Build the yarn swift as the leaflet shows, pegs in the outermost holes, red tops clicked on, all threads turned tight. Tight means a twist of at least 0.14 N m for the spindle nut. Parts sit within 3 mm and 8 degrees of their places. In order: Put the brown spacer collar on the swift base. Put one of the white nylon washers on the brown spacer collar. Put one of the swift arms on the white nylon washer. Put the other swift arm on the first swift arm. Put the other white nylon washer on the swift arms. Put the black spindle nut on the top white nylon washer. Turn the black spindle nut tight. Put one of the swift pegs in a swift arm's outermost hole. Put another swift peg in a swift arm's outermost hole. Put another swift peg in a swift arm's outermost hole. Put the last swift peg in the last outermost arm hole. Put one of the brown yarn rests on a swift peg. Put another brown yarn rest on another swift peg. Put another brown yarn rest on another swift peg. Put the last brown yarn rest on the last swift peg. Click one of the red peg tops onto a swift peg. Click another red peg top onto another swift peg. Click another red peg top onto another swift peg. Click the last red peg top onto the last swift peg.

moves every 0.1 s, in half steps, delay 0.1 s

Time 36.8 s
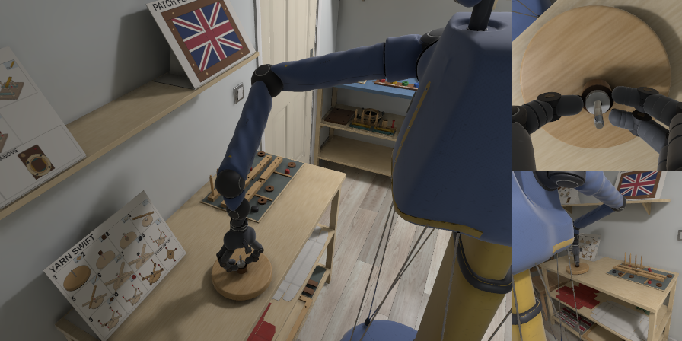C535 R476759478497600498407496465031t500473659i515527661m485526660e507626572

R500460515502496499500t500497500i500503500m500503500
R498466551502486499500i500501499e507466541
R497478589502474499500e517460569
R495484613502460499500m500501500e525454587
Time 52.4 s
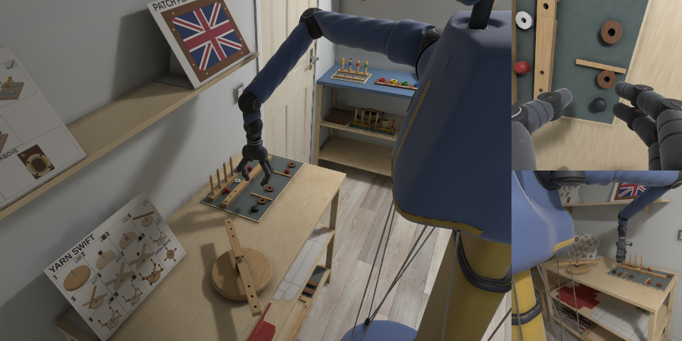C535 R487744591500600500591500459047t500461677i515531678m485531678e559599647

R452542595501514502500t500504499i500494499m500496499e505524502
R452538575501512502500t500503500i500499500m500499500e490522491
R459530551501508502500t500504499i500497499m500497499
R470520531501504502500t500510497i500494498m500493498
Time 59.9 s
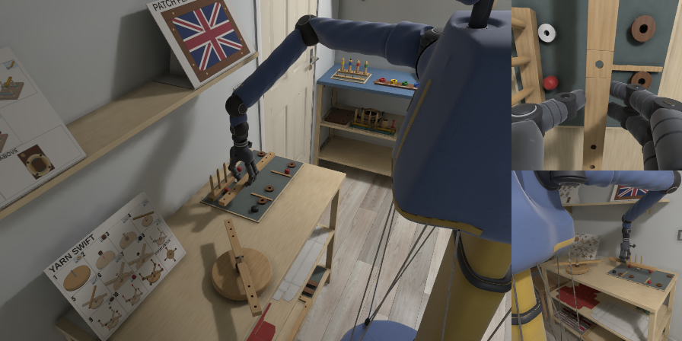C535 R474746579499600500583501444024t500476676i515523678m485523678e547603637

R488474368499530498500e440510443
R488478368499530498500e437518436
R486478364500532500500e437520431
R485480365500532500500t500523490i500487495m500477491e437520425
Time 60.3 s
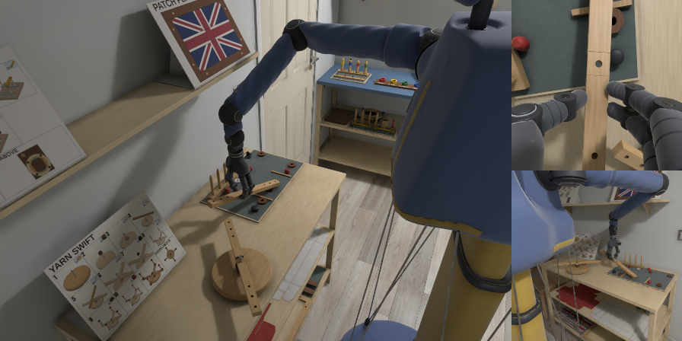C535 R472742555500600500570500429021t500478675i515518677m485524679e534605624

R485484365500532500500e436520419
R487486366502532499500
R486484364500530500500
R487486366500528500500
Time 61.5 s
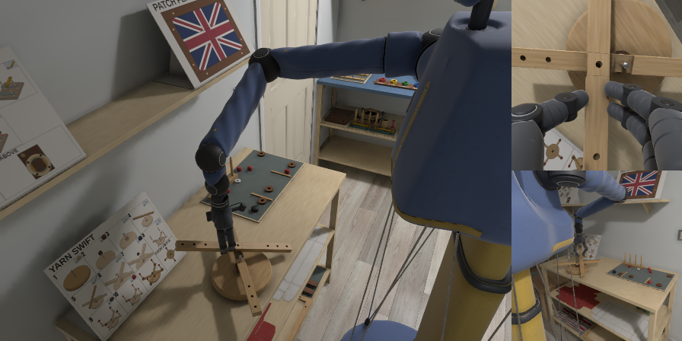C535 R463739483500600500526500403021t500478675i515518677m485524679e504611572

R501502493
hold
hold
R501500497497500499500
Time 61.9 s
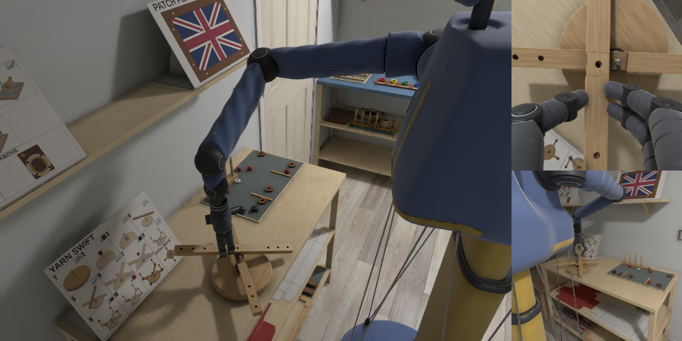C535 R463739481501600500525500403021t500478675i515518676m485524679e504612571

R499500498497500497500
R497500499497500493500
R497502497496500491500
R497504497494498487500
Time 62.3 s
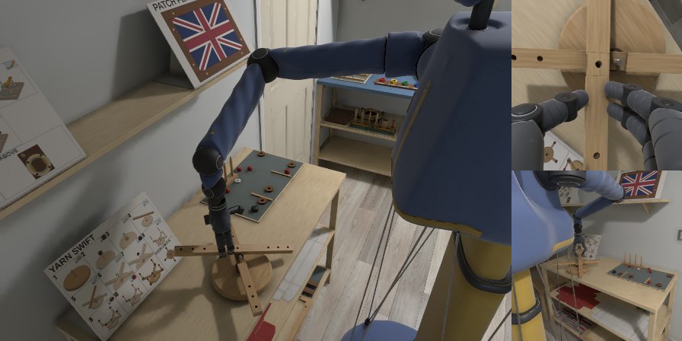C535 R462740481506600498526496403021t500478675i515518677m485524679e504613571

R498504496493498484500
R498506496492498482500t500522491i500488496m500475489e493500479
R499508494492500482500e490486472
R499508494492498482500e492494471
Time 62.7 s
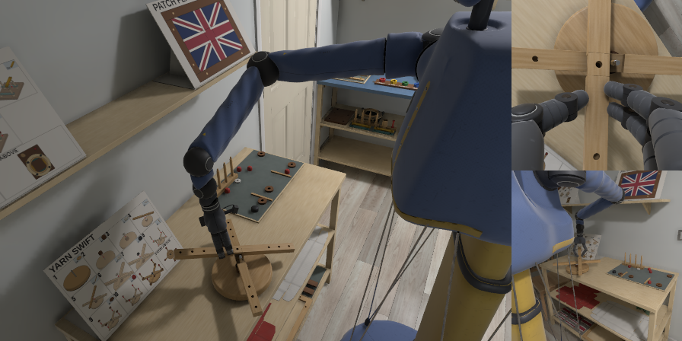C535 R462742481517598493527489404021t500478675i515518677m485524678e503613568

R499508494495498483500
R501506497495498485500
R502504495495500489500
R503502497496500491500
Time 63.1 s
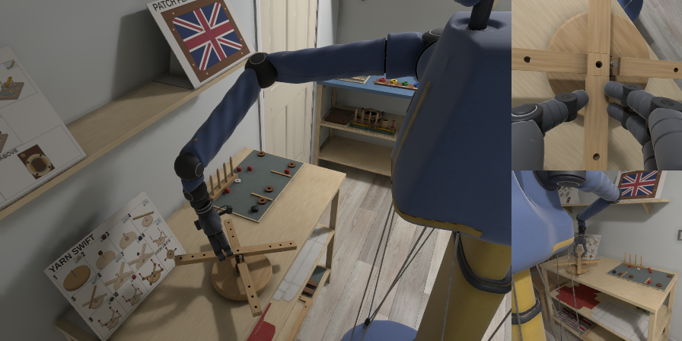C535 R462744480529595489526481405021t500478675i515518677m485524678e502615564

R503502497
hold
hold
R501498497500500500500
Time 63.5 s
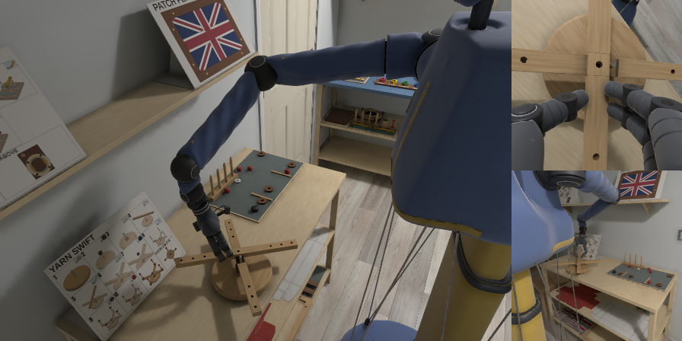C535 R462744480532594488525479405021t500478675i515518677m485524678e502615563

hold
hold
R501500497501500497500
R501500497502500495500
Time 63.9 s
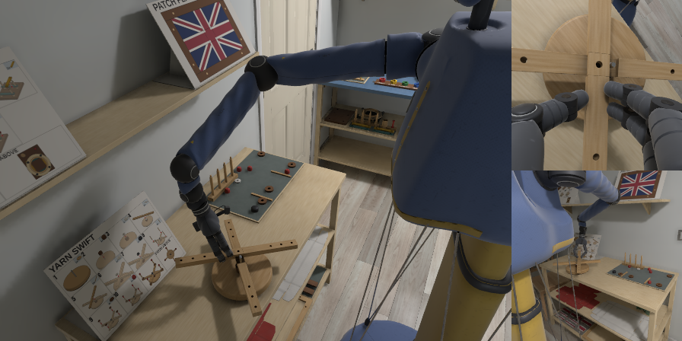C535 R462744480532594488525479406021t500478675i515518677m485524678e502616562

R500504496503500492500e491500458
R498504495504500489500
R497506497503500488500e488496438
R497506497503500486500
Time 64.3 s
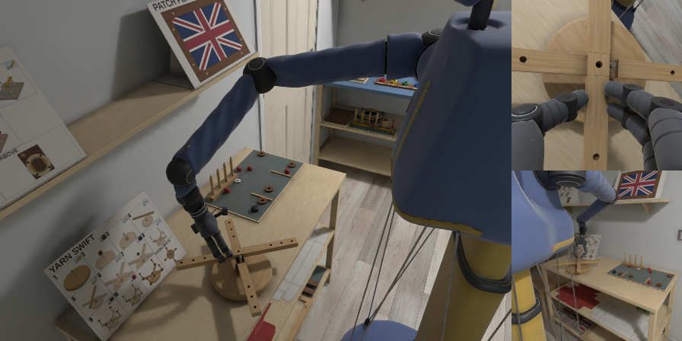C535 R462745480539592490524479405021t500478675i515518677m485524678e500615553

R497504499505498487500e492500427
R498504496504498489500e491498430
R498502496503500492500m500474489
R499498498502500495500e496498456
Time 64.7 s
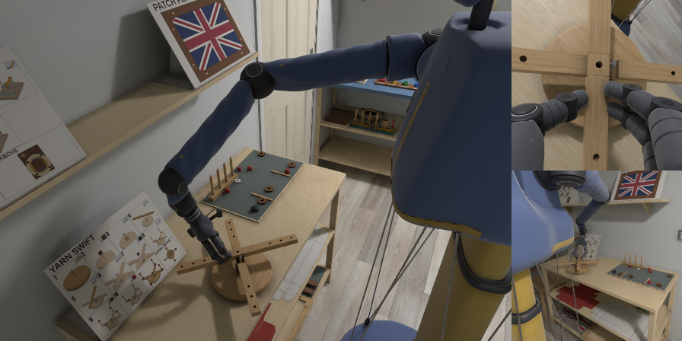C535 R461747480548588492522479405021t500478675i515518677m485524678e499614542

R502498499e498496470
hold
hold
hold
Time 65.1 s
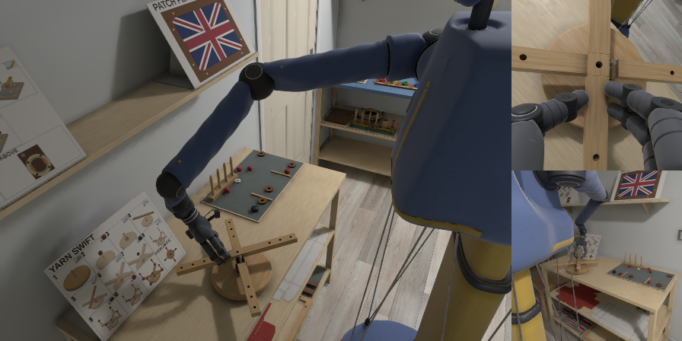C535 R461747480549587492522479405021t500478675i515518677m485524678e498613540

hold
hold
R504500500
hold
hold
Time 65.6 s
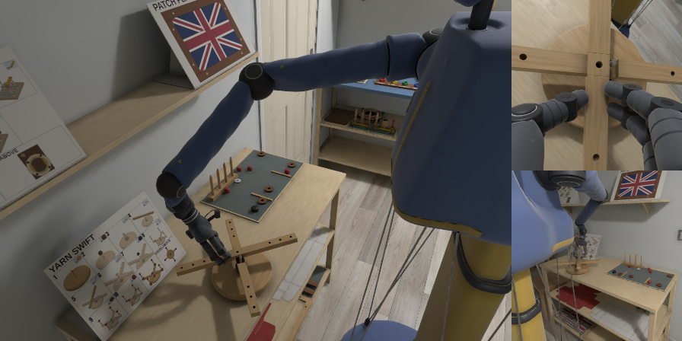C535 R461747480549587492522479405021t500478675i515518677m485524678e498613540

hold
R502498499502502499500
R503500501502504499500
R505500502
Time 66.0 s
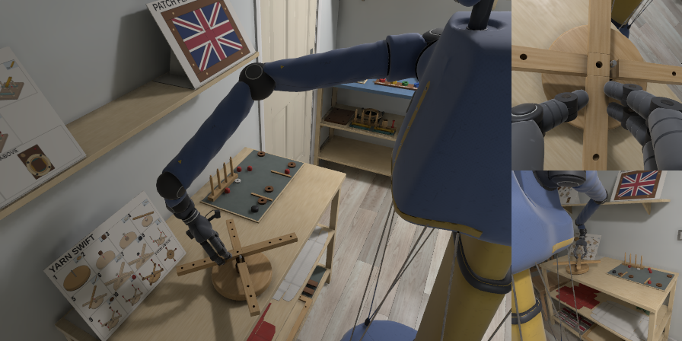C535 R461748480549587492521480404021t500478675i515518677m485524678e498614540

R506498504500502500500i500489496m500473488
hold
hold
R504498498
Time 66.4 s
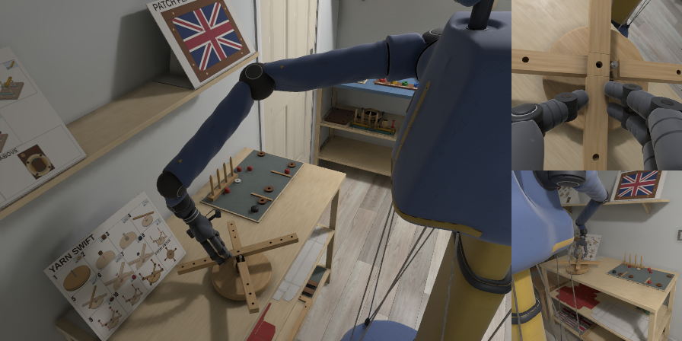C535 R462748481549587492520479404021t500478675i515518677m485524678e498614541

hold
R504498500
hold
hold
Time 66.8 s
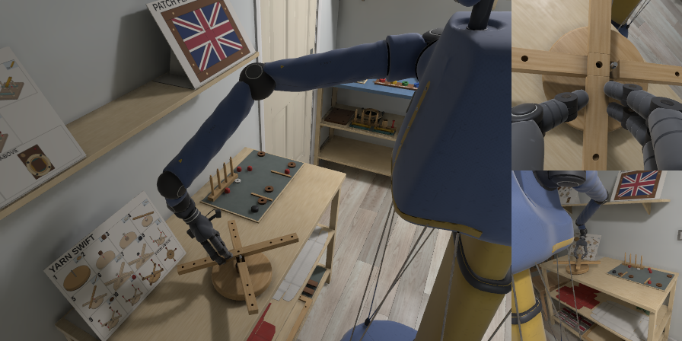C535 R462748481549587492520479404021t500478675i515518677m485524678e498614542

hold
R504498498
hold
hold
hold
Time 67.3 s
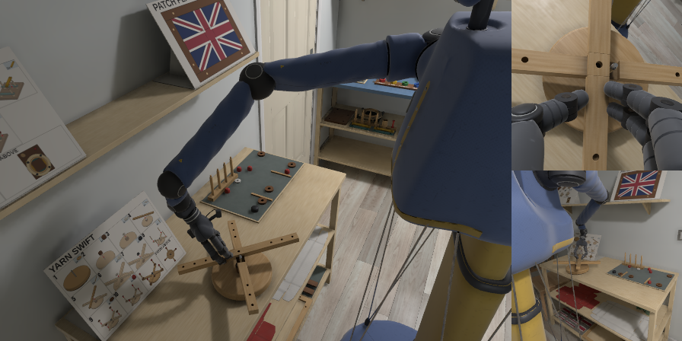C535 R462748481549587492520479404021t500478675i515518677m485524678e498614542

R503496501501502502500
R503496501502504504500
R505494502500504504500
R505496502500504504500
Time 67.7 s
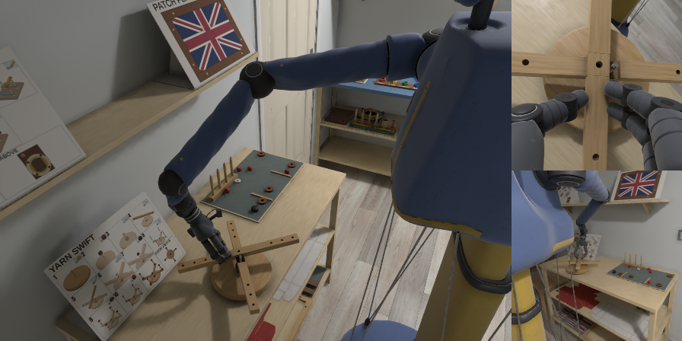C535 R462747481547588491518480404021t500478675i515518677m485523678e499613545

hold
hold
R504496498
hold
